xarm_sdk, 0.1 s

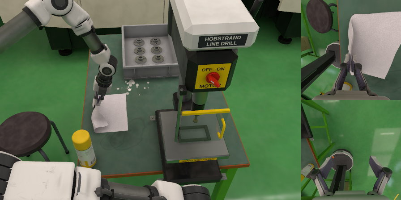R 680 -247 1047, 0 0 -100, 0 -100 0, 96. L 431 452 818, -32 0 -95, 95 0 -32, 2. Camera 592 -428 1732, 6 69 -72, 100 -9 0
right.set_servo_cartesian([679.6, -247.3, 1047.4, 179.8, 0.1, -0.1])
right.set_gripper_position(850)
left.set_servo_cartesian([431.1, 451.6, 817.6, -161.1, 0.0, 89.9])
left.set_gripper_position(20)

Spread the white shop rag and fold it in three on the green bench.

right.set_servo_cartesian([679.7, -247.5, 1047.2, 179.8, 0.1, 0.0])
left.set_servo_cartesian([431.1, 451.5, 817.6, -161.1, 0.0, 89.9])
left.set_gripper_position(48)
